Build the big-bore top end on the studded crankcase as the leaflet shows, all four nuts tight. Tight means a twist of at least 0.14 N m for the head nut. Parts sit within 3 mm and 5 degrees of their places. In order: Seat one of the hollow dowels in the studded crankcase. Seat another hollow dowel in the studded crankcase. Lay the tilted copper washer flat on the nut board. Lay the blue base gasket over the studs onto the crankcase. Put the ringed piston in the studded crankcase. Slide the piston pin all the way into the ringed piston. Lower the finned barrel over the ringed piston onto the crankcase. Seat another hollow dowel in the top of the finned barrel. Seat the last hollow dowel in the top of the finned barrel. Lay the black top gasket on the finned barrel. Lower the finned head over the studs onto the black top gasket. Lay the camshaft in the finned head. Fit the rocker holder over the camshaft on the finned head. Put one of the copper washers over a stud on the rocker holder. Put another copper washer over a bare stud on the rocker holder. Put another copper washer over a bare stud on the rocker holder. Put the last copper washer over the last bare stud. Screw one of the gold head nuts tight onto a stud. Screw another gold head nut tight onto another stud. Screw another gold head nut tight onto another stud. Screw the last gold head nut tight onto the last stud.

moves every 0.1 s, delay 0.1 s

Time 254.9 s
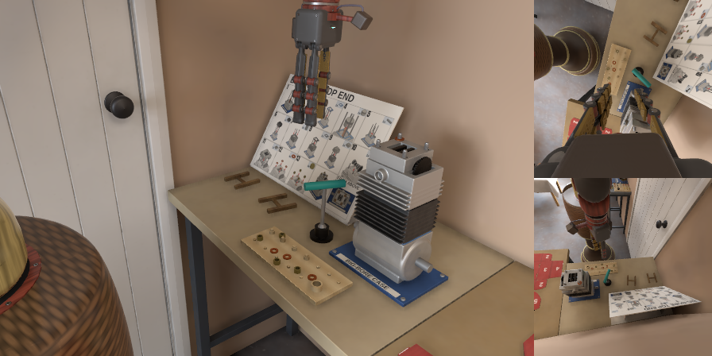C526 R521564448496600494562507578048e461442388

R458539503498543504500
R473553502499542504500
R487561500500543504500
R496563499500543504500
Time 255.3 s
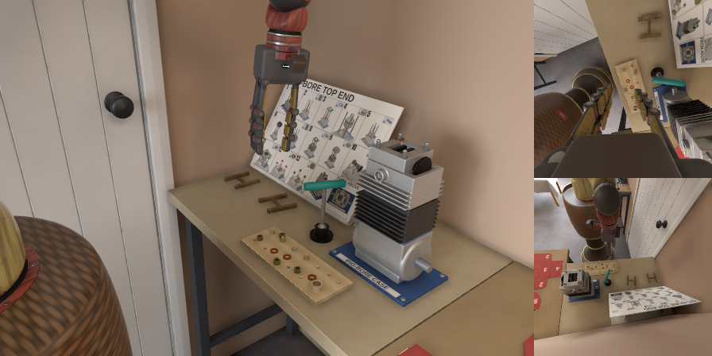C526 R504587450488599498598513517048e461446394

R500563499501543504500
R501562499501542503500
R501559498502540503500
R501553499502536502500
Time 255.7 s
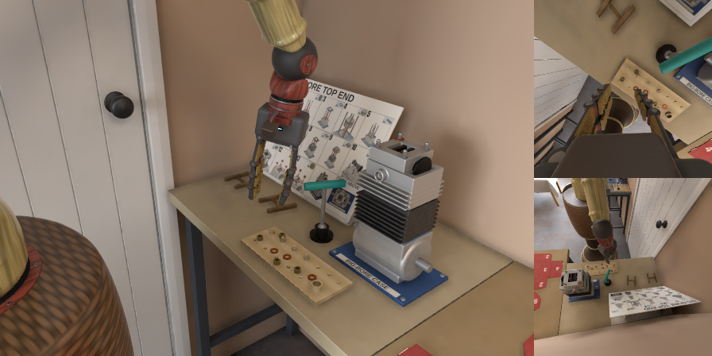C526 R503614450484598507588518457048e472460401

R501542499502524501500
R500529499501512500500
R501515499
hold
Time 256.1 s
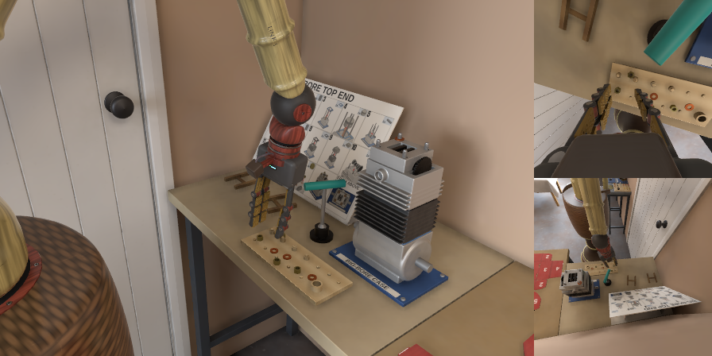C526 R503627450485598511576519437048e476468404

hold
hold
hold
hold
R501499499
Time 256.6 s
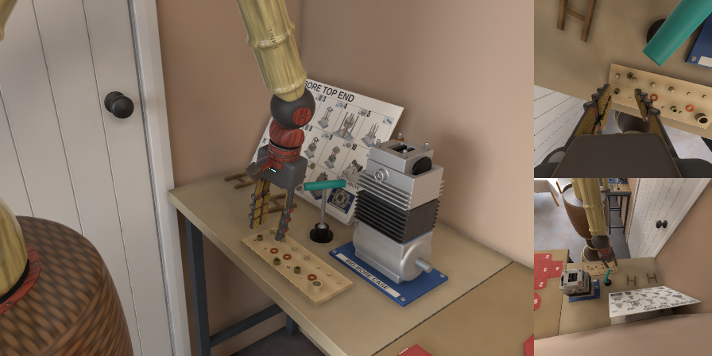C526 R504628450485598512576519437048e477469404

R501499499
hold
hold
R500505499501501500500
R500511500
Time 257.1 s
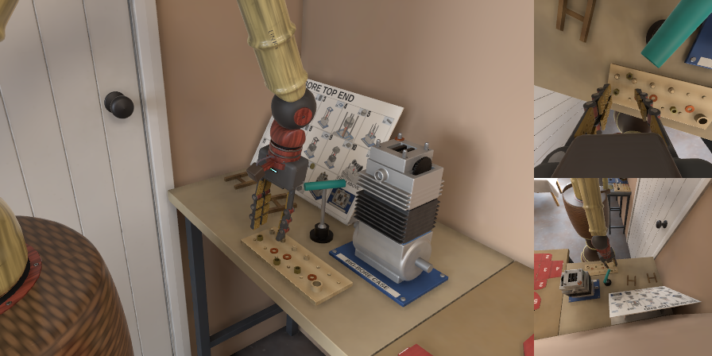C526 R504628450485598512576519438048e477469404

R500512499
R501507500
R500503499
hold
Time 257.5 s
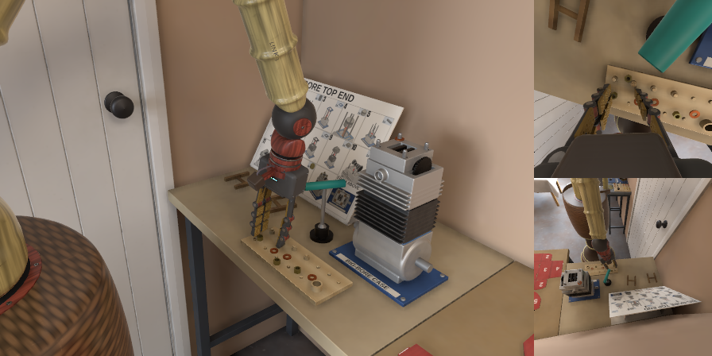C526 R504633450485598512575519437048e479472406

hold
R499499499
R499497499
hold
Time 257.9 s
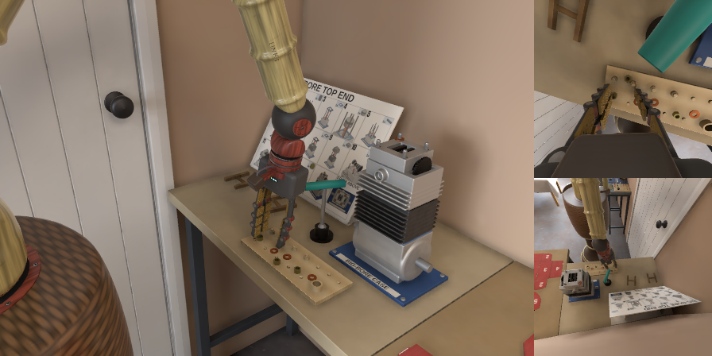C526 R504633450485598512575519437048e479472406

R499498499
R497499495
R494498492
R492498490
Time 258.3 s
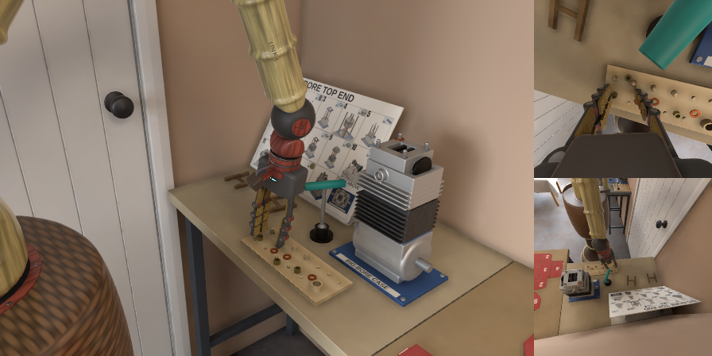C526 R503633449485598513575519437048e478472405

R492497490
R496492493499496499500
R499487496499489497500
R499489493497474494500
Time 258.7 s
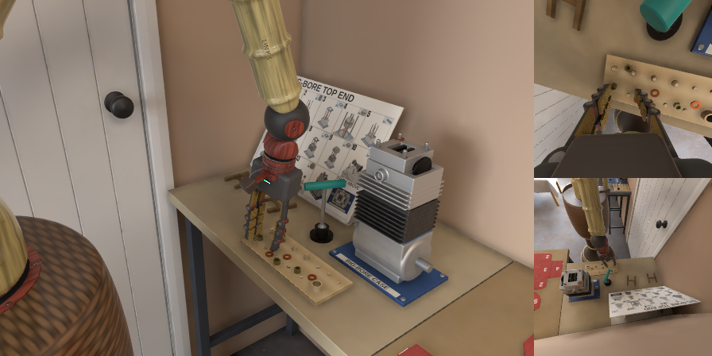C526 R501631446486598512577519439048e477470404

R498494489496461491500
R499498487496454489500
R499500487498453488500
R499501487501453488500
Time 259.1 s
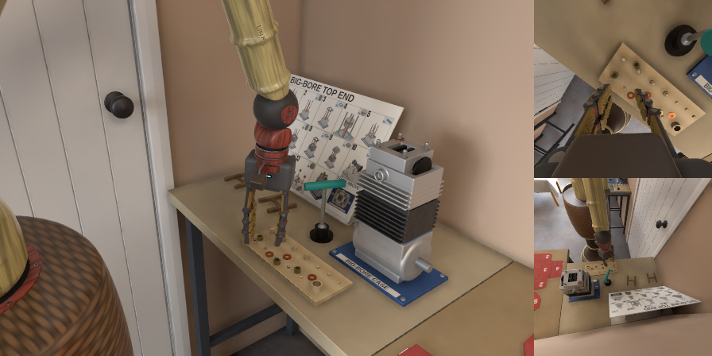C526 R501629441496600501600504494048e471465405

R499501487502455488500
R498501490503464490500
R498501493503473493500
R500500495501485497500
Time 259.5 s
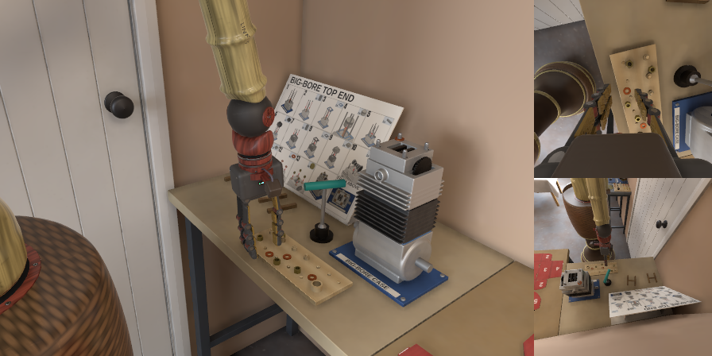C526 R500630437509599506587489548048e468464403

R500499498500496499500
R500499499
hold
R500499499
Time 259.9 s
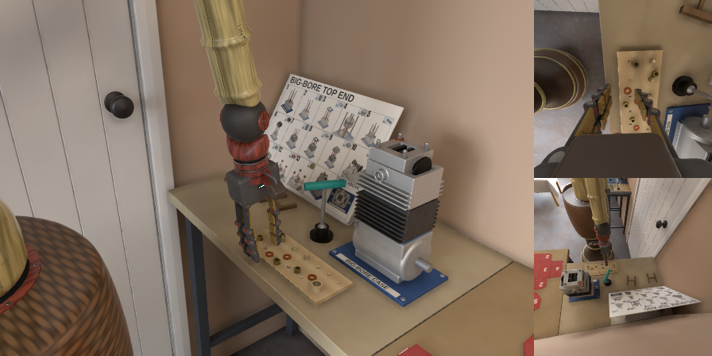C526 R500631436511599508580486559048e468464403

R500505499
R501512499
R500512499
R499507498
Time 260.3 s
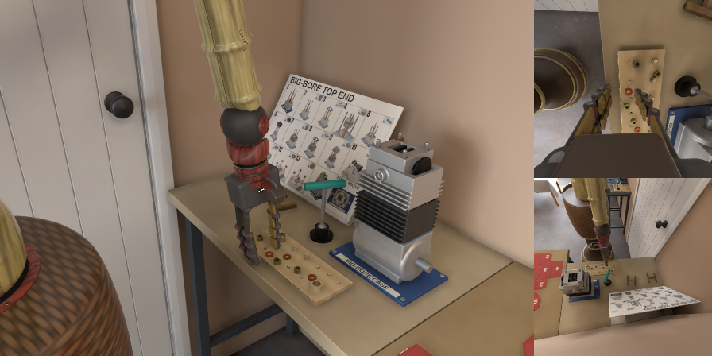C526 R500634436511599508580486558048e470467404

R499502498
hold
hold
R499500498500500500466
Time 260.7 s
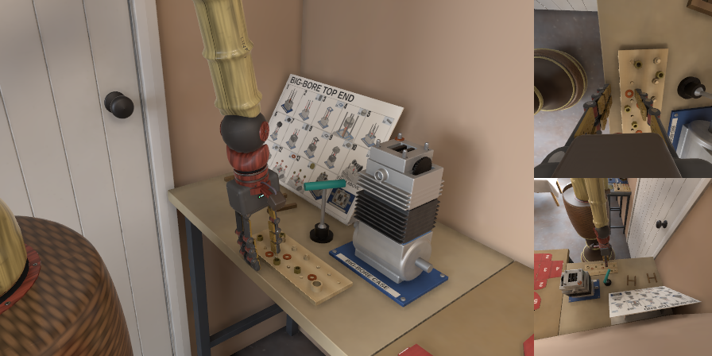C526 R500635436511599509580486558048e469468404

hold
hold
hold
hold
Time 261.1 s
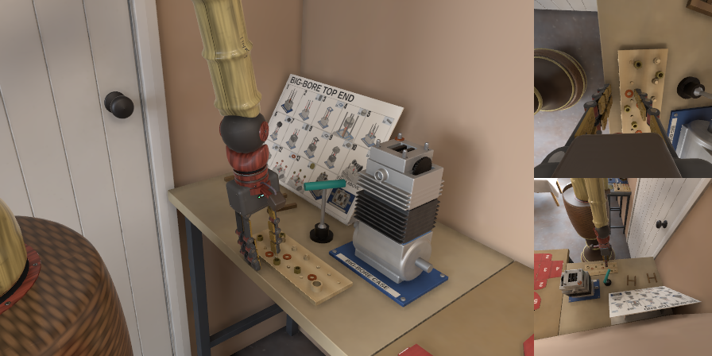C526 R500635436512599509580485558044e469468404

hold
hold
hold
hold
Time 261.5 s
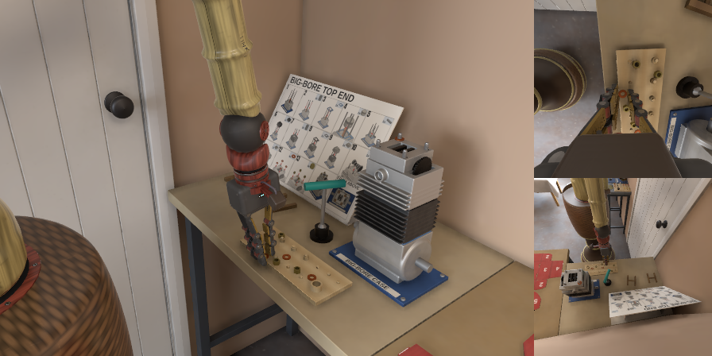C526 R501635436512599509580485558016e469468404

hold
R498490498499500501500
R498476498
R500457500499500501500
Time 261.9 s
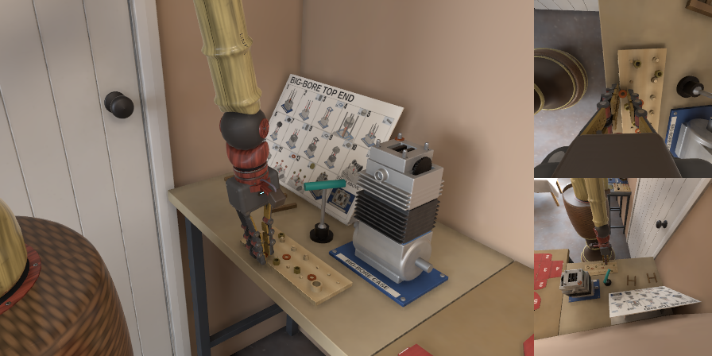C526 R500632436511599508580486559016e469466403

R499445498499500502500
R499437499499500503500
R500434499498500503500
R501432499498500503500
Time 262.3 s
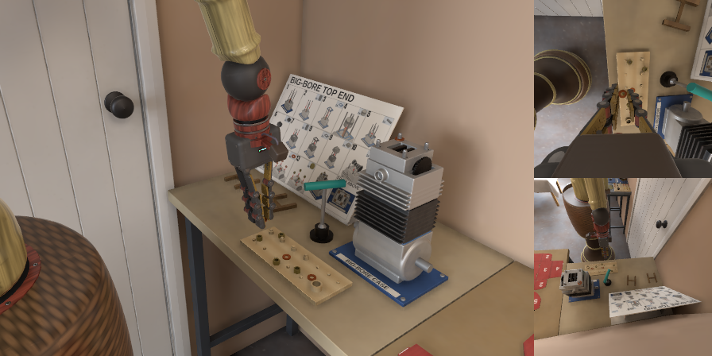C526 R500609436509599507580489559017e461450394

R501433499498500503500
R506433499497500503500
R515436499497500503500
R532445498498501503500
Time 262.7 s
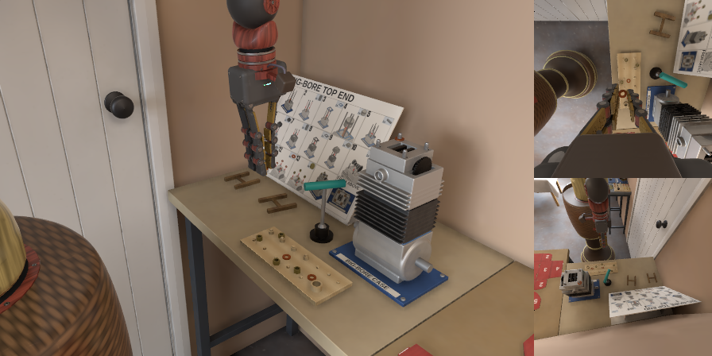C526 R501580436505600504580494559016e450436381

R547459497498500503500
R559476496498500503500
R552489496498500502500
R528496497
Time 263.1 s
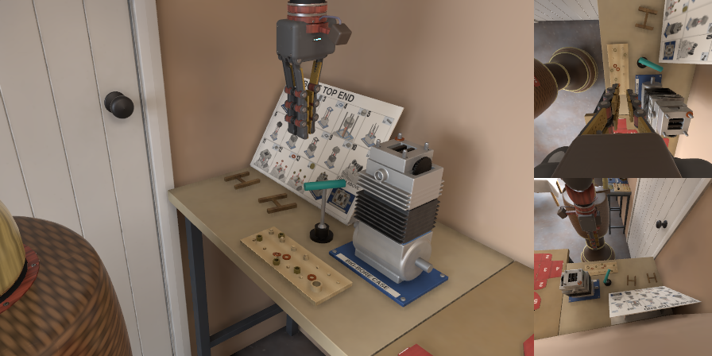C526 R522566435500600501581499559014e455435377

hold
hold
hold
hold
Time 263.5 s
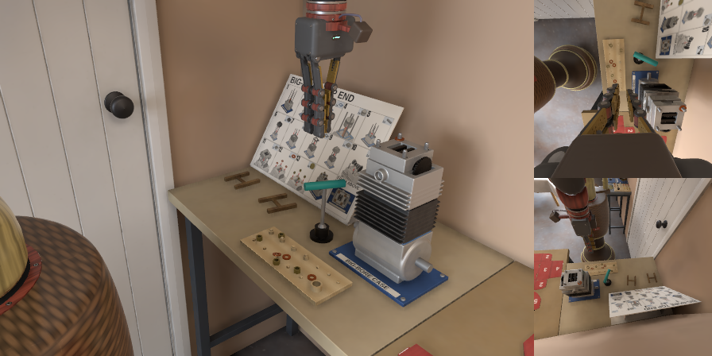C526 R526565434500600501581499559014e458437378

hold
R497510499500503501534
R492522497499507501500
R488538496499511502500
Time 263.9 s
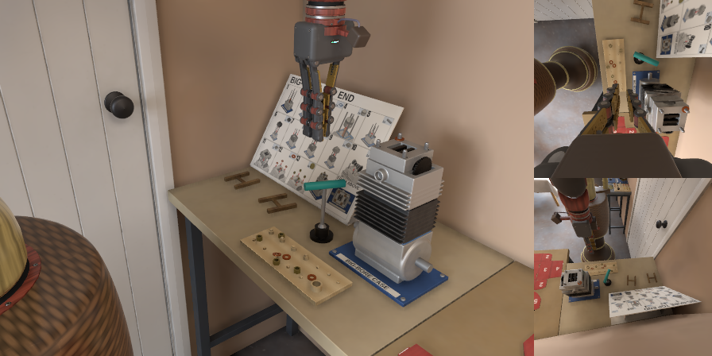C526 R525569435500600500583500556014e459437379

R486548497499514503500
R484557496498517503500
R483560496498518503500
R481561495499518503500
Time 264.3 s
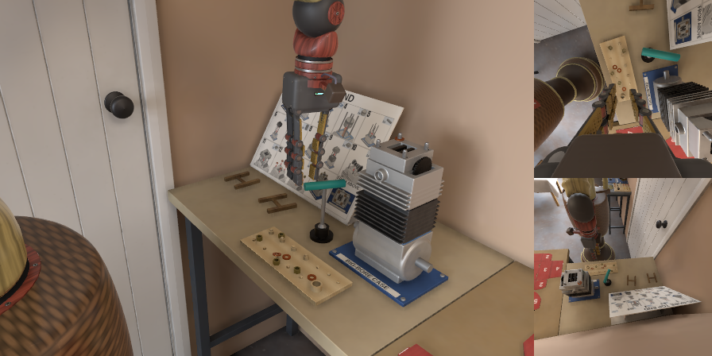C526 R519591433495600498593505536032e465445386

R482560495500518503500
R483557495500517503500
R486552497500515503500
R492541498501510502500
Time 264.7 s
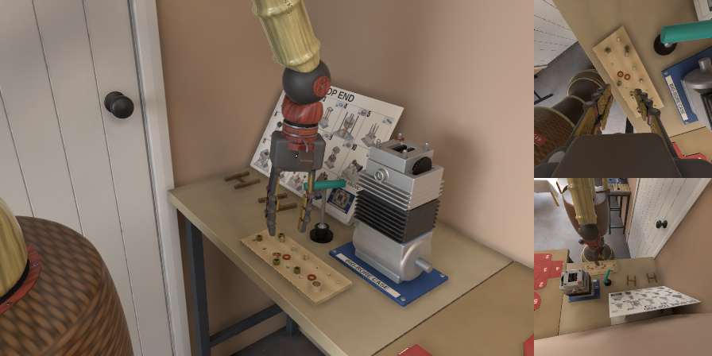C526 R511621432489599498599511508048e477462396

R496528498501505501500
R499513498
R499503499500501500500
hold
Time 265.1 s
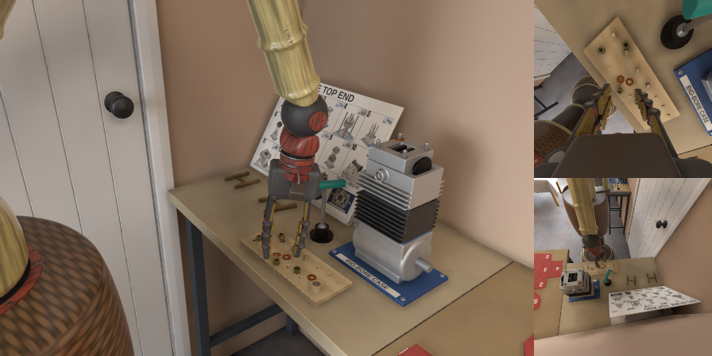C526 R510629431488599499599512504048e480467399

hold
hold
hold
R495498500497500502500
R491499501494500504500
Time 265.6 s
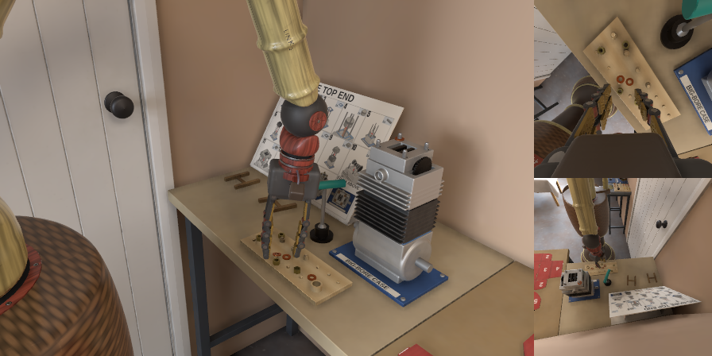C526 R510629431487599499599513503048e480468399

R491502501493500504500
R492506501494500503500
R495508500497500502500
R498508499
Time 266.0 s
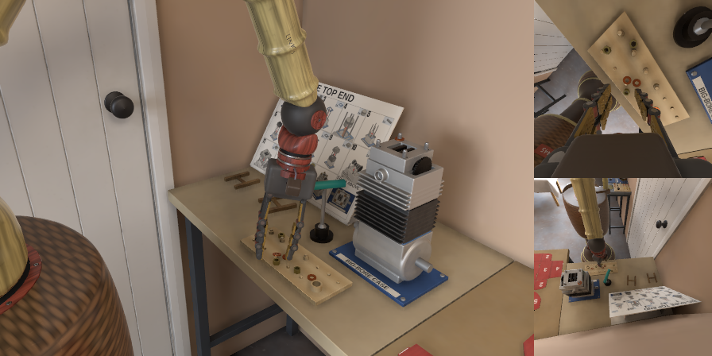C526 R506631432482598489598518502048e480471403

R500504498
R499501498
hold
hold
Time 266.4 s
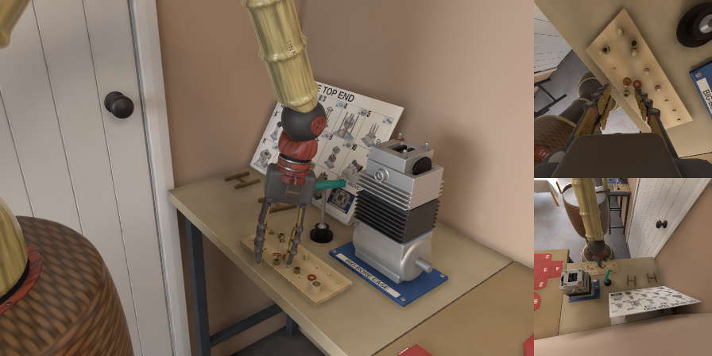C526 R506633432482598490598518502048e481473404

R499498499
R499497499
hold
R500498501
R499499507
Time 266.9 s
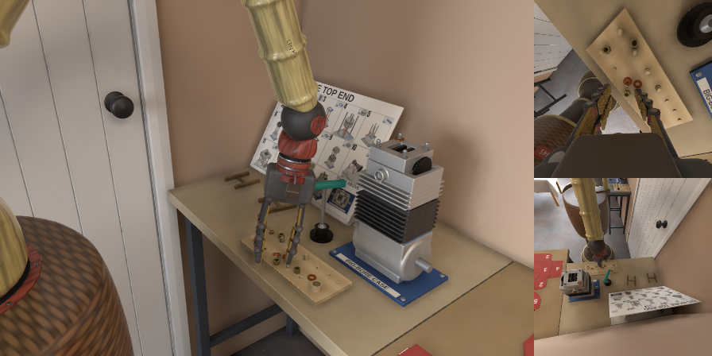C526 R506632432482598490598519502048e481473404

R499499512500499500500
R499498511500498500500
R500498507500495500500
R501498502500490500500
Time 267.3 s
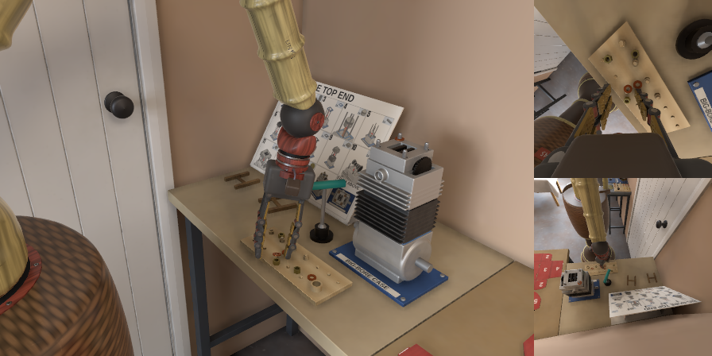C526 R506633437482598488598519505048e480474407

R502498497500486500500
R503498496500483500500
R503498496500482500500
R503499496500482500500
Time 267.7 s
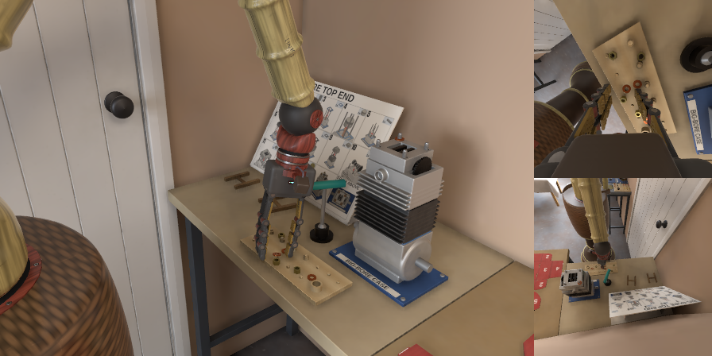C526 R507632436484598485595519526048e480474407

R503499496500482499500
R503498497500482499500
R503498498500484500500
R500499501500489500500
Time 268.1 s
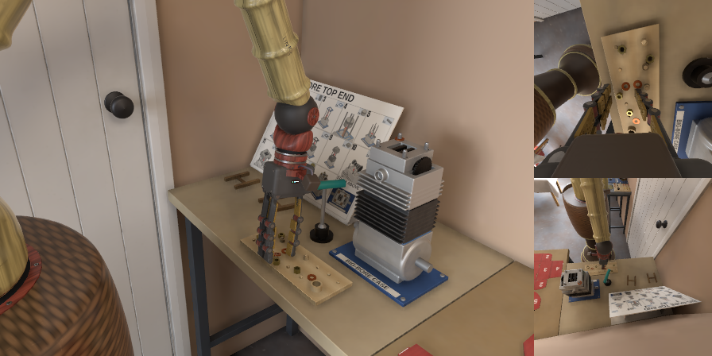C526 R508632435489598481584519550048e478474408

R497499504500494500500
R493498508
R490498511
R490498513
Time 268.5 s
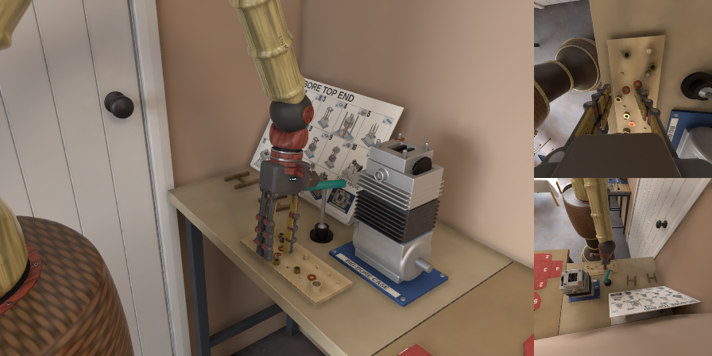C526 R507632437491598480580519557048e477474410

R490498513
R490498513
R490499512
R490499512
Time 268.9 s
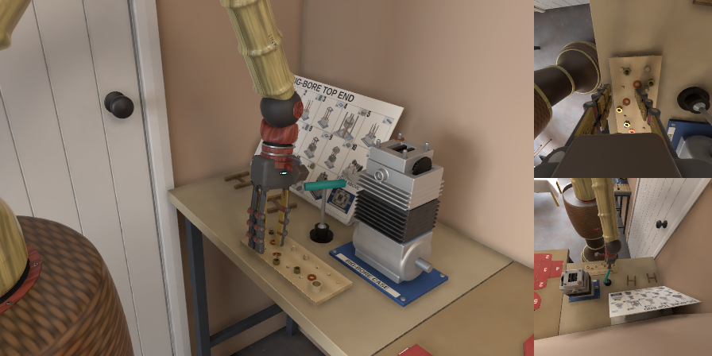C526 R502632444491598480580519557048e473475414

R489499512
R490498512
R491497511
R495490506501502500500
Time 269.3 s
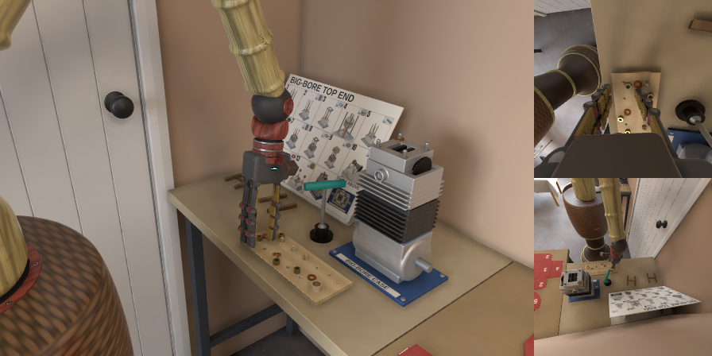C526 R498632449491598480580519557048e471476417

R499483502502507499500
R501485503504522497500
R501492506505536494500
R501498508505543492500
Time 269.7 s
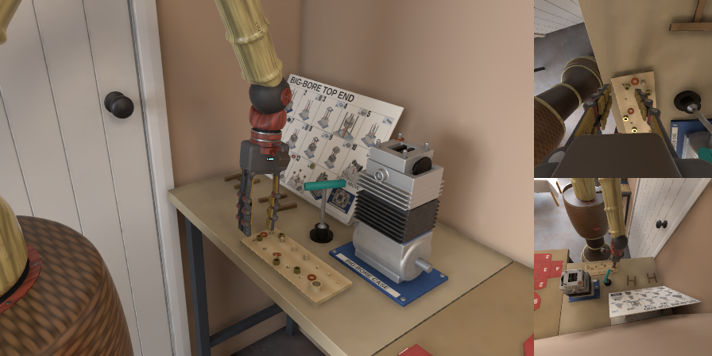C526 R497628452491599486592514537048e469472415

R501499510505544491500
R500500509503544491500
R501500509501543491500
R501502509500542491500
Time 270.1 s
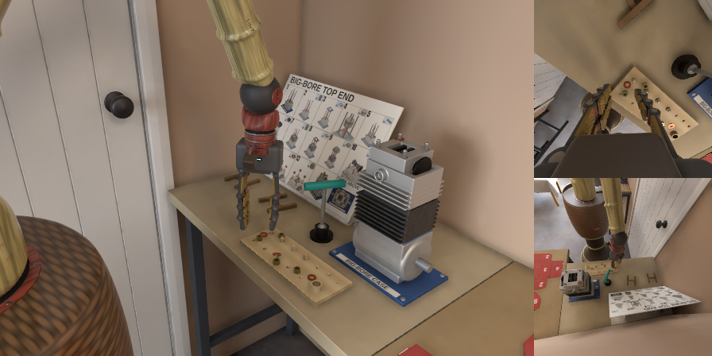C526 R498628456499600495596500473048e466469413

R500504508499541491500
R500503506498535493500
R501501504498527495500
R501500501499516497500
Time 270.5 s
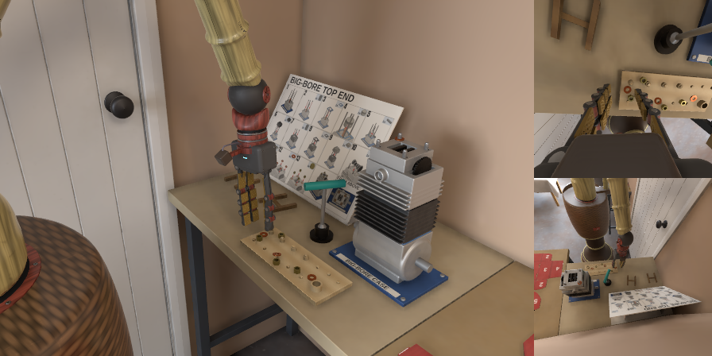C526 R498630460507599491566488426048e463472417

hold
hold
R500498499
hold
R500501499
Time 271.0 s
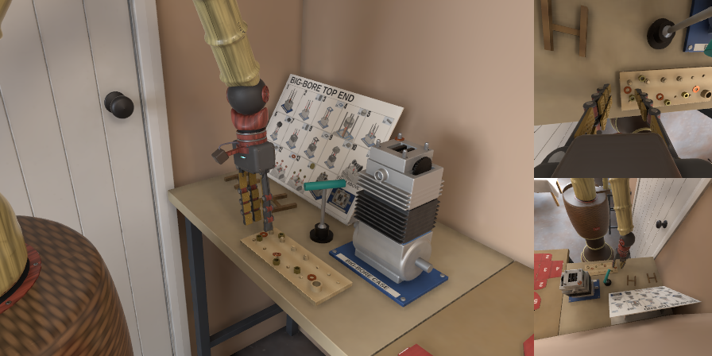C526 R498630460508599489559487420048e462473419

R500508498
R500512497499500499500
R500511498
R500506499
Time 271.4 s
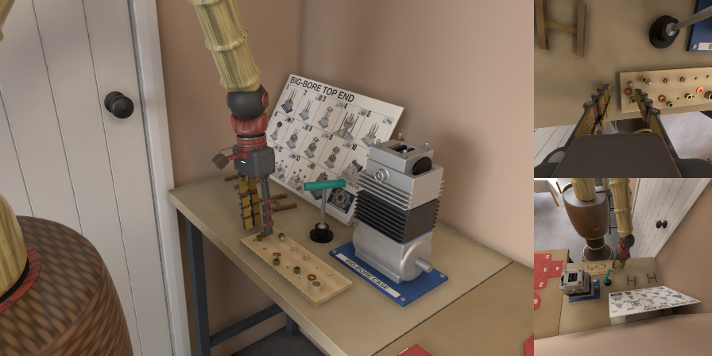C526 R498634460508599488559486421048e463476420

R500502498
hold
hold
R500500499501500501466
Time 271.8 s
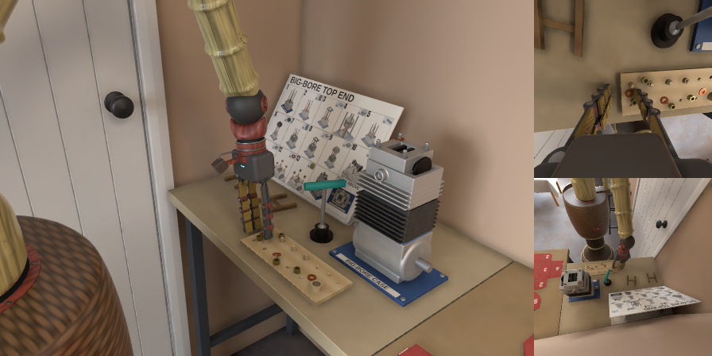C526 R498635460509599488559485421048e463477421

hold
hold
R500500498500500500500
R500500499
